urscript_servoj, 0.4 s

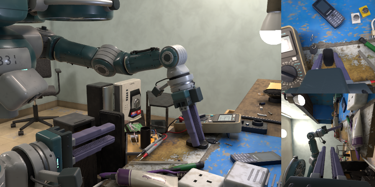R joints 56 32 -64 56 158 -63 172, 448 -31 107, 14 99 0, -5 1 -100, 14. L joints 72 15 -36 36 38 -81 6, 548 233 22, 34 -1 -94, -3 -100 0, 33. Torso joints 407. Camera 731 -412 290, -47 85 -22, 87 48 0
servoj([0.9858, 0.5604, -1.1098, 0.9692, 2.7587, -1.1066, 2.9968]) # right
rq_move(211) # right
servoj([1.2600, 0.2650, -0.6355, 0.6319, 0.6601, -1.4169, 0.0970]) # left
rq_move(149) # left
set_torso([0.407])

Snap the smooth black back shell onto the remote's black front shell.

servoj([1.2647, 0.2656, -0.6352, 0.6371, 0.6597, -1.4266, 0.1004]) # left
rq_move(175) # left
